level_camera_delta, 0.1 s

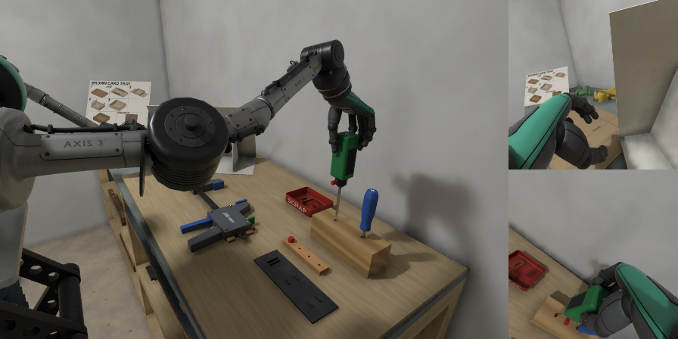R 210 223 653, 2 100 -3, 84 0 54, 36, tips 16 20 124, 21 71 126, 4 71 125, -13 70 121, -27 66 109. L -464 389 1204, 42 74 52, 19 49 -85, 46, tips 15 -17 124, 24 -77 125, 6 -77 125, -10 -40 67, -22 -39 60. Base. Camera 508, 0 40 92, 100 0 0

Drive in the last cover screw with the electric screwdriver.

R499499500500500500485t501537487i499479494m500488496r501495499l500500500 L507494533500505501499t500500500i500500500m500501501r500500500l500500500 B500500500
